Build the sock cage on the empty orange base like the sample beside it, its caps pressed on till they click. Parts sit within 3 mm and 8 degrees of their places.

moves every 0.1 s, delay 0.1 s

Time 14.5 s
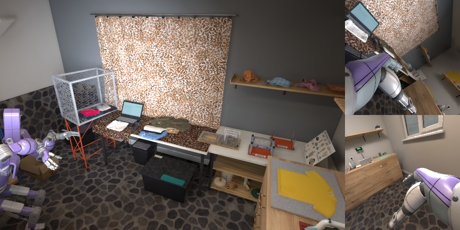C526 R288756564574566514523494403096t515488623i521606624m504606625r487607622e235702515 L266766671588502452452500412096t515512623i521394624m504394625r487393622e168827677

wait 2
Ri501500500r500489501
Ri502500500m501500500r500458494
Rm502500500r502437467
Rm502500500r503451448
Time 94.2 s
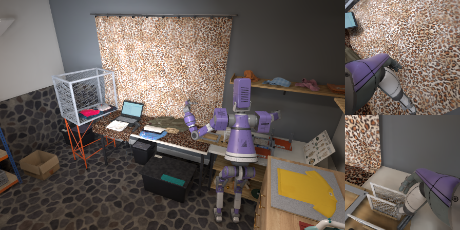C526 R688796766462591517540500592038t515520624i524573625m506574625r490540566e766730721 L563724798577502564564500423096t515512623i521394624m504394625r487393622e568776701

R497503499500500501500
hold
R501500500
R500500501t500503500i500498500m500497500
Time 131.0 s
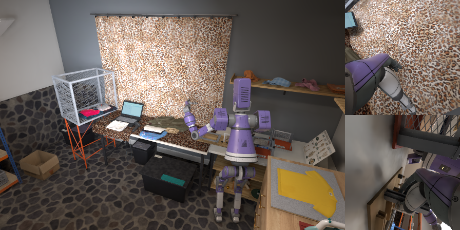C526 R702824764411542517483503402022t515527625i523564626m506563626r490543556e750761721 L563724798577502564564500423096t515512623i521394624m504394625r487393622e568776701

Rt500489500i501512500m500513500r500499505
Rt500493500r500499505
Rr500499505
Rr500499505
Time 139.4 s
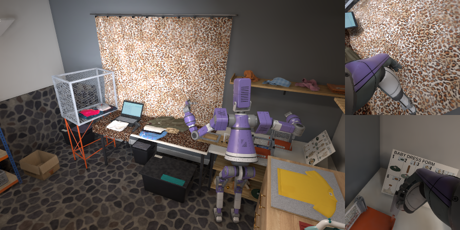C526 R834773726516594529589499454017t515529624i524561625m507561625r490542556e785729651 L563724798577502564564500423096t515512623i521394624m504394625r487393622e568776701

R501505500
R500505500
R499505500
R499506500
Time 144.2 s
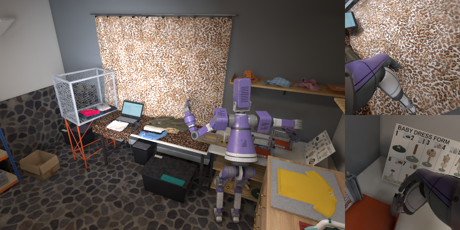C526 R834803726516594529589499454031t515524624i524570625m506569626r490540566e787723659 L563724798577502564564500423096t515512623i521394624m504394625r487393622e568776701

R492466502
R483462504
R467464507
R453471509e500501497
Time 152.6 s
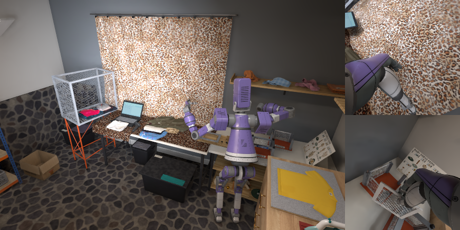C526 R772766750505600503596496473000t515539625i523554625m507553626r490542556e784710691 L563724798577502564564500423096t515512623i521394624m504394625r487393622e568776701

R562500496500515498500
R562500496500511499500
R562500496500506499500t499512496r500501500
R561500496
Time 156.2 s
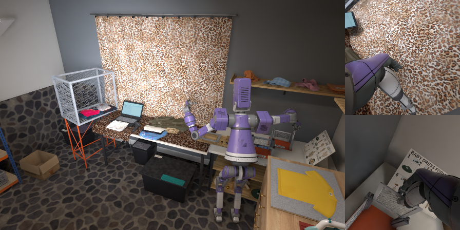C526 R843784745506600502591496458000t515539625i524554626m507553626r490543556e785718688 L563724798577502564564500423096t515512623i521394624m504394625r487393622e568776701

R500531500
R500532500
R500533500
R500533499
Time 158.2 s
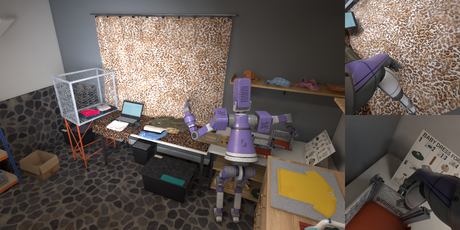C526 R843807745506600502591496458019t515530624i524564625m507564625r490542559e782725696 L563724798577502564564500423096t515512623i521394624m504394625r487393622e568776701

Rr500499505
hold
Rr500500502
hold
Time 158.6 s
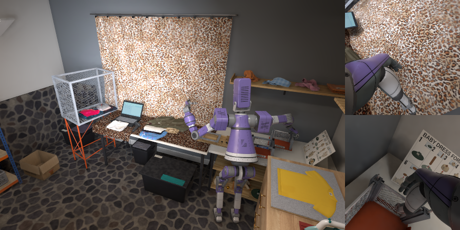C526 R843807745506600502591496458032t515523624i524570626m506570625r490540566e782725696 L563724798577502564564500423096t515512623i521394624m504394625r487393622e568776701

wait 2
R500499500
R500492500
R500483500
R500473500
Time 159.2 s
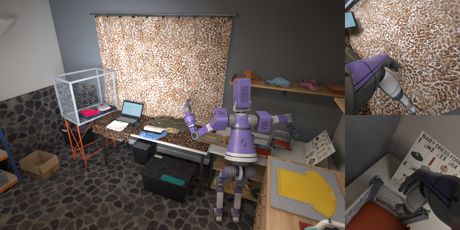C526 R843804745506600502591496458032t515523624i524570626m506570625r490540566e783724694 L563724798577502564564500423096t515512623i521394624m504394625r487393622e568776701

R500467500
R500465500
R500466500
R500472500
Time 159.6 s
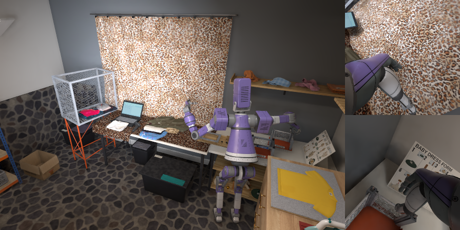C526 R843789744506600502591496458032t515523624i524570626m506570625r490540566e785720688 L563724798577502564564500423096t515512623i521394624m504394625r487393622e568776701

R500482500
R500490501
hold
hold
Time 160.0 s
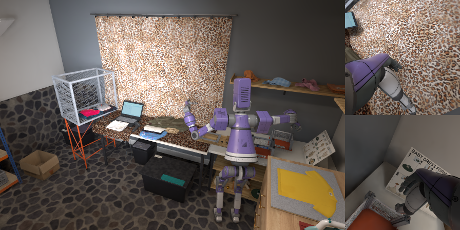C526 R843784745506600502591496458032t515523624i524570626m506570625r490540566e785719687 L563724798577502564564500423096t515512623i521394624m504394625r487393622e568776701

hold
R500501500 L500501500
R500507500e501514498 L500508501e493504495
R500516499e502528496 L500517501499500500500e486511489
R501520498499500500500e502534495 L500520500e484515489
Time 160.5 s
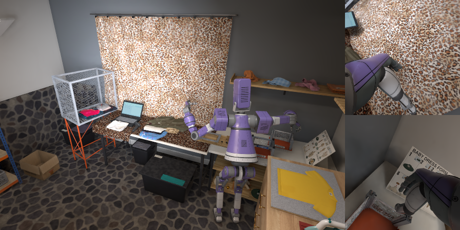C526 R842788744506600502591496458032t515523624i524570626m506570625r490540566e786725686 L563728798577502564564499423096t515512623i521394624m504394625r487393622e565779698

R501517500e501531496 L500516499e486514490
R500511501501500500500e501523497 L500510499501500500500e488508492
R500503502e500513497 L500503499501500500500e491501493
R500499501 L500499499e495498496
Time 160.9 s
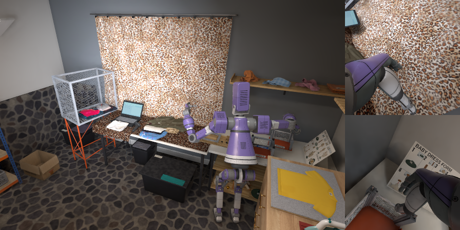C526 R843793744506600502591496458032t515523624i524570626m506570625r490540566e786735685 L563733798577502564564500423096t515512623i521394624m504394625r487393622e560782694

hold
hold
R499498501t500499500i500501500m500502500
R497490501t500497500i500504500m500504500
R491481501
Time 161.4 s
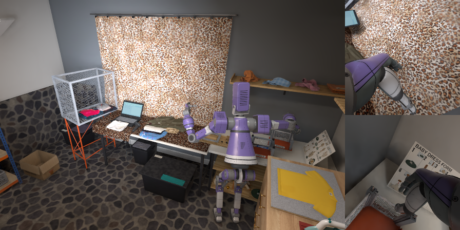C526 R842792745505600502591496458034t515522624i524571626m506571625r490540566e786734685 L563732798577502564564500423096t515512623i521394624m504394625r487393622e560782694

R474476502
R457477504
R445485505500500500500
R439494506
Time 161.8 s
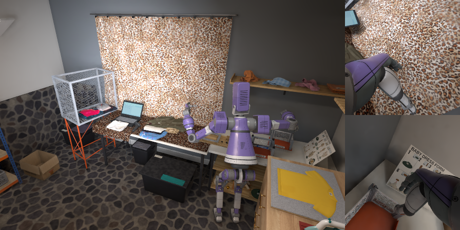C526 R829782746506600503591496458039t515520624i524574626m506574625r490540566e787731681 L563733798577502564564500423096t515512623i521394624m504394625r487393622e560782694

R437501506
R439505506
R449506505
R461506504
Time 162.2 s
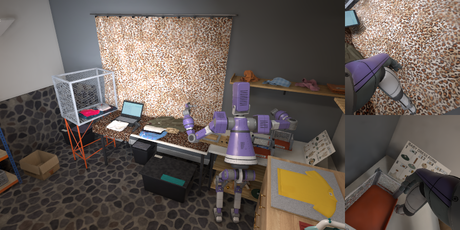C526 R803782748507600503591495458039t515520624i524574626m506574625r490540566e786733683 L563733798577502564564500423096t515512623i521394624m504394625r487393622e560782694

R466506504e498502512
R465506504e498495514
R463505504e497489518
R461506504e496488520
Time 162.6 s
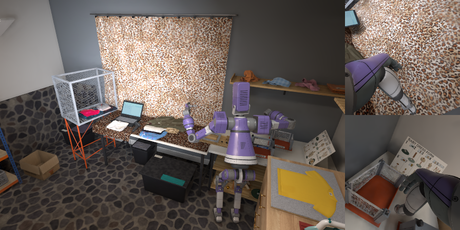C526 R787785750506600503591496458039t515520624i524574626m506574625r490540566e785732690 L563732798577502564564500423096t515512623i521394624m504394625r487393622e560782694

R459506504e494487524
R451508504499498501500e491490529
R442509505499494501500e487491535
R440510506499490501500e482486540
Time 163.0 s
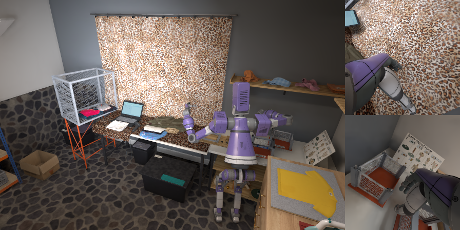C526 R767788751506600503592496461039t515520624i524574626m506574625r490540566e781727702 L563733798577502564564500423096t515512623i521394624m504394625r487393622e560782694

R439509506500486501500e477481542
R440509506500481502500e474484540
R439509506499478503500e468486541
R440510506498476502500e467491539
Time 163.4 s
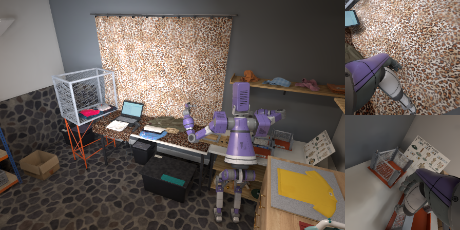C526 R740792754504600504599496484039t515520624i524574626m506574625r490540566e769720720 L563733798577502564564500423096t515512623i521394624m504394625r487393622e560782694

R439509506499473502500e463497537
R439510506499472502500e462501534
R439509506499472503500e462502530
R439510506498471502500e461505527
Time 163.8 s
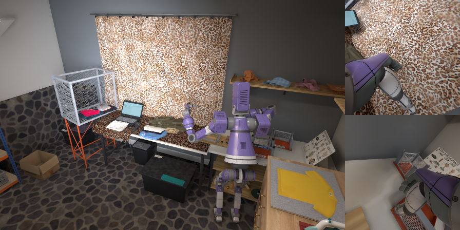C526 R713796756501600503597498524039t515520624i524574626m506574625r490540566e752720736 L563733798577502564564500423096t515512623i521394624m504394625r487393622e560782694

R440509507498471502500e457503524
R440509507499472502500
R440509507499472502500
R439508507499474501500
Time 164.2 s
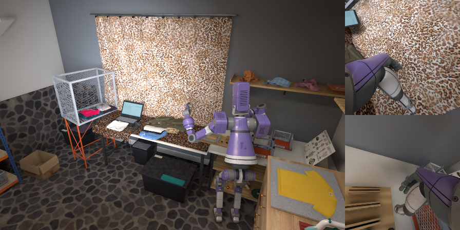C526 R686800758498600500578502563039t515520624i524574626m506574625r490540566e733721745 L563733798577502564564500423096t515512623i521394624m504394625r487393622e560782694

R439509507498476501500
R439510507498478501500e459513508
R439510507499481501500
R440509507500486501500
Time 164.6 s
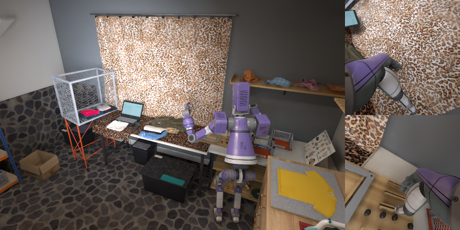C526 R659804761499600496551504586039t515520624i524574626m506574625r490540566e713726749 L563732798577502564564500423096t515512623i521394624m504394625r487393622e560782694

R440510507500490501500e455524499
R438511507e458540495
R442514507e457550488
R447519507e457549482
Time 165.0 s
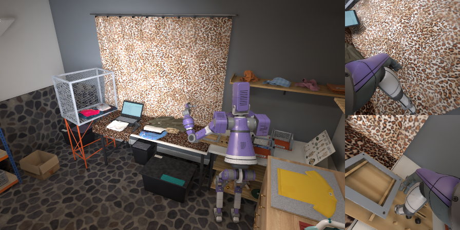C526 R633809763499600495540505591039t515520624i524574626m506574625r490540566e693741746 L563733798577502564564500423096t515512623i521394624m504394625r487393622e560782694

R456522505e462542479
R473523503e476533482
R489519503e490522488
R498511502e498511494
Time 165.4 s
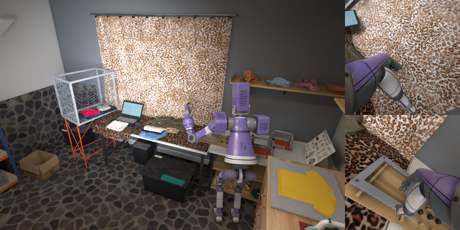C526 R616818765499600495540505591039t515520624i524574626m506574625r490540566e681755738 L563733798577502564564500423096t515512623i521394624m504394625r487393622e560782694

hold
hold
hold
hold
R494503504e494506495
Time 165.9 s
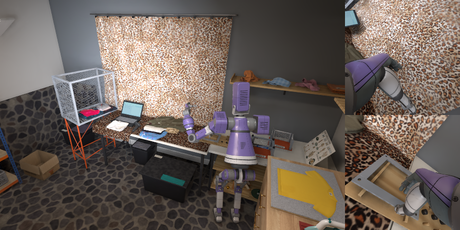C526 R616819765498600496541505591039t515520624i524574626m506574625r490540566e681756738 L563733798577502564564500423096t515512623i521394624m504394625r487393622e560782694

R488508507e487511490
R489515505e487511489
R493520503500500501500
R497521501
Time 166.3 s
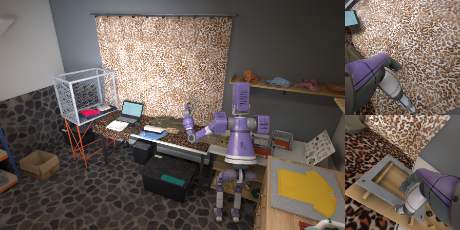C526 R612824767498600495541505591039t515520624i524574626m506574625r490540566e676761734 L563733798577502564564500423096t515512623i521394624m504394625r487393622e560782694

R499518500e497511492
R500510500500500500500e499509494
hold
hold
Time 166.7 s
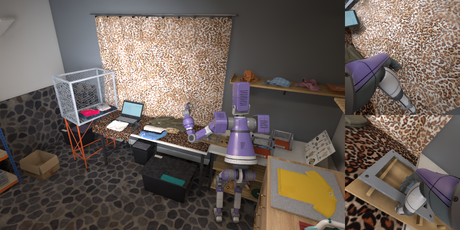C526 R612830767498600495541505591039t515520624i524574626m506574625r490540566e675764731 L563733798577502564564500423096t515512623i521394624m504394625r487393622e560782694

Rt500502501i500497500m500498500
Rt500504501i500494500m500495500
Rt500505500
Rt500505500i500494500m500495500
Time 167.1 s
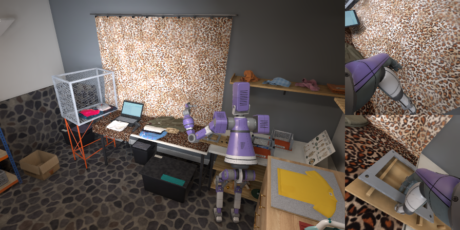C526 R612830767498600495541505591031t515523625i524569626m506570625r490540566e675764731 L563733798577502564564500423096t515512623i521394624m504394625r487393622e560782694

Rt500505500i500494500m500495500
Rt500504500i500494500m500495500
Rt500505500i500499500m500495500
Rt500500499m500498500
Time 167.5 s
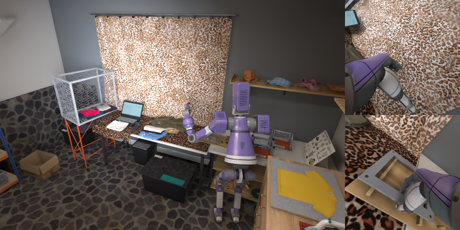C526 R612830767498600495541505591024t515526625i524565626m506565626r490540566e675764731 L563733798577502564564500423096t515512623i521394624m504394625r487393622e560782694

Rt500510497i499494498m500497498r500500499
Rt501520494i499488497m500492497r500500497
Rt502527491i498486495m499489495
R500500500r500500497
Rt503526491i498486495m499489495r500500497
R500499500
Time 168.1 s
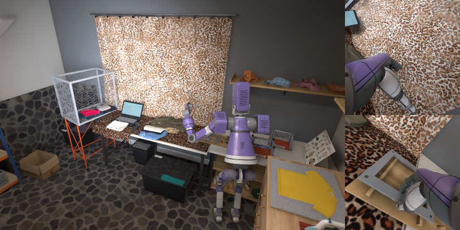C526 R612830767498600495541505591020t515528624i523563625m506564625r490540562e675764731 L563733798577502564564500423096t515512623i521394624m504394625r487393622e560782694

R500496500r500501497
R500490500
R500484500
R501477502r500501498
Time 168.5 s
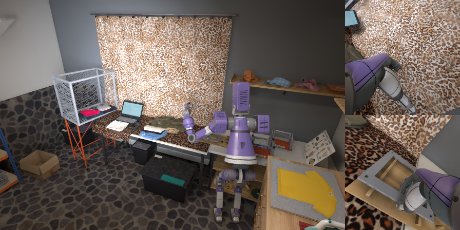C526 R612827767498600495541505591020t515529624i524564625m506564625r490541559e676762733 L563733798577502564564500423096t515512623i521394624m504394625r487393622e560782694

R503471504
R513463507
R525458510r500501498
R539461512e540476523
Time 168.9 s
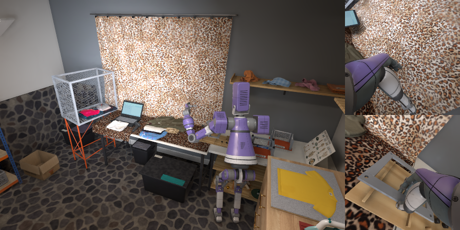C526 R616814769497600495541506591020t515529624i524564625m506564625r490542557e683755739 L563733798577502564564500423096t515512623i521394624m504394625r487393622e560782694

R550466513501501499500e550477521
R557473513e555479516
R560479514e557481511
R559485514501501499500
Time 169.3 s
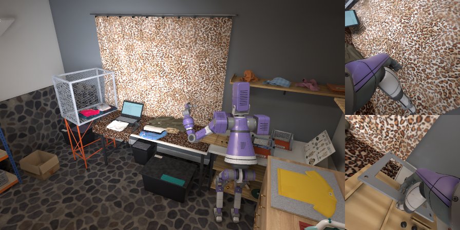C526 R638800775498600496541504591020t515529624i524564625m506564625r490543555e707746747 L563732798577502564564500423096t515512623i521394624m504394625r487393622e560782694

R560488514
R561490514
R562491513
R562493510501501499500
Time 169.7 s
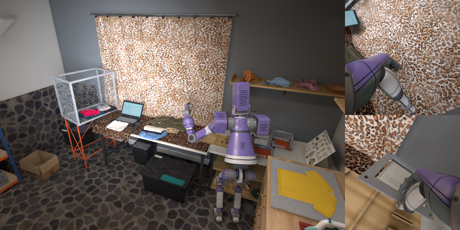C526 R664795781498600497542503591020t515529624i524564625m506564625r490543555e732741745 L563733798577502564564500423096t515512623i521394624m504394625r487393622e560782694

R562494508
R563495505501501499500
R563496501501501499500
R564496497501501498500
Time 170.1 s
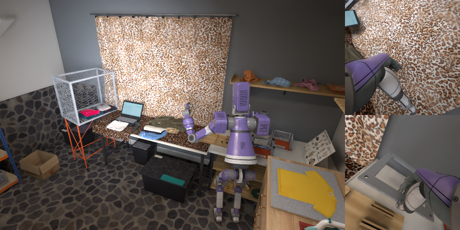C526 R691792785499600498543502590020t515529624i524564625m506564625r490543555e755738734 L563733798577502564564500423096t515512623i521394624m504394625r487393622e560782694

R563495494502501499500
R562495490502501499500
R561495485
R560496482501501499500
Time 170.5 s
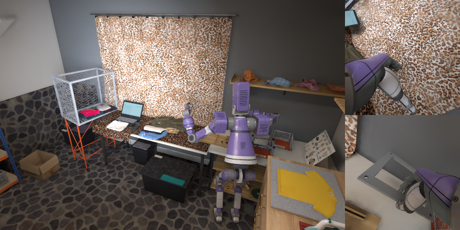C526 R719791781500600500544500590020t515529624i524564625m506564625r490543555e774735715 L563733798577502564564500423096t515512623i521394624m504394625r487393622e560782694

R558496479
R559496476501501499500
R558496474t505525491m500488495
R557496472501501500500
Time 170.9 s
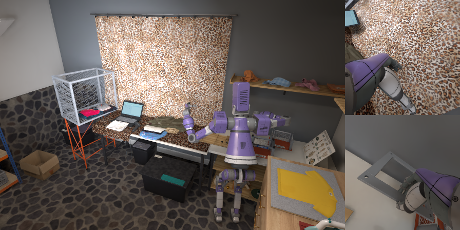C526 R745789772501600501545498589020t515529624i524564625m506565625r490543555e785732690 L563733798577502564564500423096t515512623i521394624m504394625r487393622e560782694

R556495471
R555495471501501499500
R557496470
R556496470501501499500e496493449
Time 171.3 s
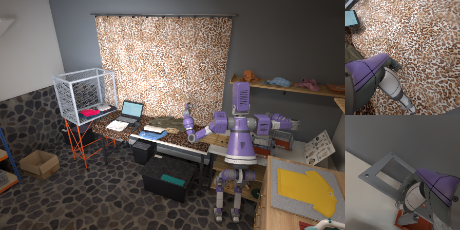C526 R769787760501600502546497589020t516529624i524564626m507564625r490543555e787727665 L563733798577502564564500423096t515512623i521394624m504394625r487393622e560782694

R556497471t502524492i497484495e493496456
R556499472e492496464
R555502473501500499500e492495471
R552508476e494496480
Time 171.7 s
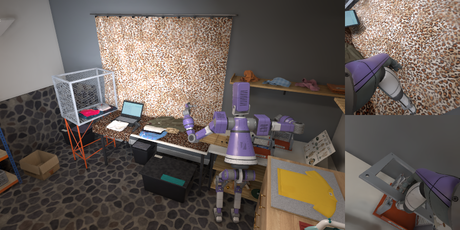C526 R794787747502600503547497588020t516529624i523564626m507565625r490543555e784725648 L563733798577502564564500423096t515512623i521394624m504394625r487393622e560782694

R545515479501501499500e497498491
R528519487e499499497
R511519494e500501500
R502512498
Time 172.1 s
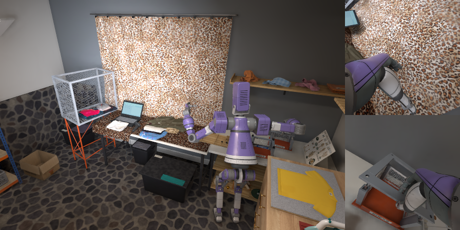C526 R810794740502600504547496588020t516529624i523564626m507564625r490543555e784725646 L563733798577502564564500423096t515512623i521394624m504394625r487393622e560782694

hold
hold
hold
Rr500498502
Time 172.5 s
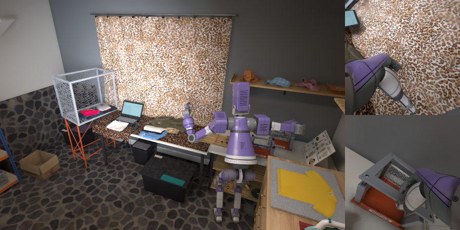C526 R810796740503600504547495588020t516529624i523564626m507564625r490543555e784725646 L563733798577502564564500423096t515512623i521394624m504394625r487393622e560782694

hold
Rr500498501
Rr500497501
hold
Rr500498501
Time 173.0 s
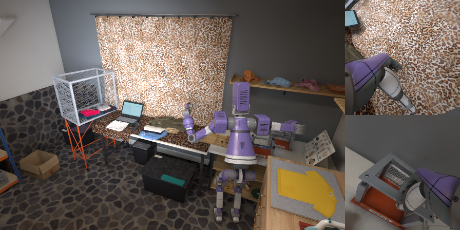C526 R810795740503600504547495588020t516529624i523564626m507564625r490538558e784725646 L563733798577502564564500423096t515512623i521394624m504394625r487393622e560782694

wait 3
R500500500501499501500
R500502499
R501503499
R501503499501499500500
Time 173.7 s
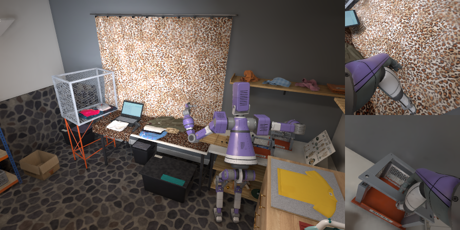C526 R810796740501600504546496588020t516529624i523564626m507564625r490538558e784725646 L563733798577502564564500423096t515512623i521394624m504394625r487393622e560782694

R500504500501499501500
R500505500
R500505500
R500505500
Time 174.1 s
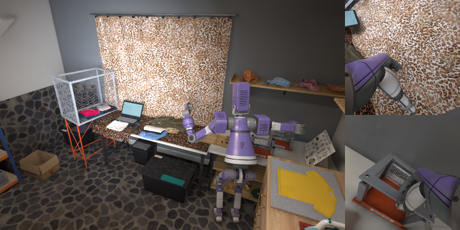C526 R810798740500600505546496589020t516529624i523564626m507565625r490538558e784725647 L563733798577502564564500423096t515512623i521394624m504394625r487393622e560782694

R500505500
R500504500
R500505499
R500505499
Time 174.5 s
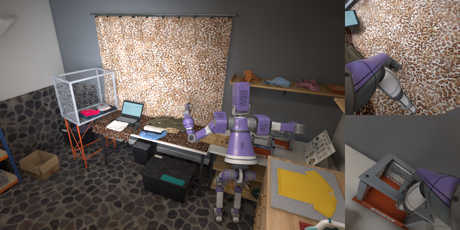C526 R810801740500600505546496589020t516529624i523564626m507564625r490538558e784725648 L563733798577502564564500423096t515512623i521394624m504394625r487393622e560782694

R500505500
R500505500
R500504500
hold
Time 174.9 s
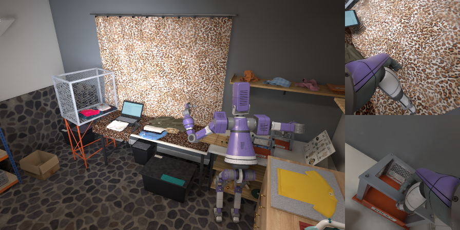C526 R810803739500600505546496589020t516529624i523564626m507564625r490538558e784725649 L563733798577502564564500423096t515512623i521394624m504394625r487393622e560782694

hold
Rt502518494i498488496m499491496
Rt501506499i499496499m500497499
Rt500499500i500501500m500501500
Rt500499500i500501500m500501500
Rt500499500i500502500m500502500
Rt500498500i500502500m500502500
Rt500496500i500505500m500504500r500500501
Rt500496500r500501504
